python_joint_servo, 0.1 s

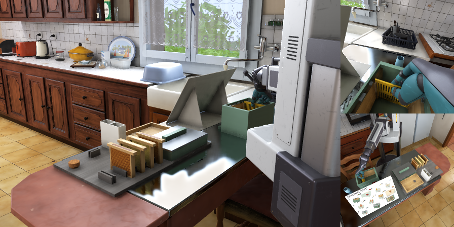R joints 7 84 50 -23 -45 77, 714 -111 123, 40 23 -89, 45 -89 -3, 0, tips 13 39 121, 23 52 120, 4 53 122, -8 29 65, -16 31 56. Torso joints 696. Base. Camera -732 641 550, 93 -21 -29, -22 -98 0
arm.servo_j([0.121, 1.459, 0.050, -0.407, -0.789, 1.340])
arm.gripper.move(0.000)
arm.move_thumb(0.013, 0.039, 0.121)
arm.move_index(0.023, 0.052, 0.120)
arm.move_middle(0.004, 0.053, 0.122)
arm.move_ring(-0.008, 0.029, 0.065)
arm.move_little(-0.016, 0.031, 0.056)
torso.move(0.696)
base.move(0.000, 0.000, 0.000)

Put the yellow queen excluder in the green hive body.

arm.servo_j([0.121, 1.459, 0.050, -0.407, -0.791, 1.342])
arm.move_thumb(0.014, 0.039, 0.121)
arm.move_index(0.023, 0.053, 0.120)
arm.move_middle(0.006, 0.053, 0.122)
arm.move_ring(-0.008, 0.028, 0.063)
arm.move_little(-0.015, 0.031, 0.056)
